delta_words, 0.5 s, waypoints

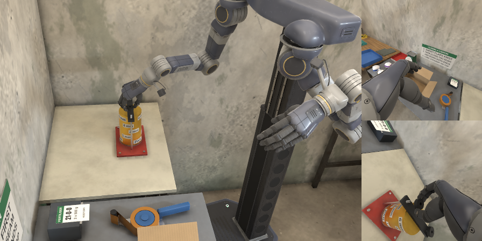R -159 889 1298, -13 95 28, -91 0 -41, 24, tips 15 26 124, 23 66 125, 7 65 125, -10 43 56, -22 42 51. L 276 580 777, -65 71 27, 49 11 87, 96, tips 15 12 123, 21 -106 124, 4 -106 125, -13 -107 122, -28 -104 102. Base. Camera 1132, 4 59 81, 100 -7 0

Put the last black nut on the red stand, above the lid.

R right 5 down 8 near 15 close 15t501515496i499491497m500494498r500500500l501498502 L right 0 tipaway 0t500500500 B500500500
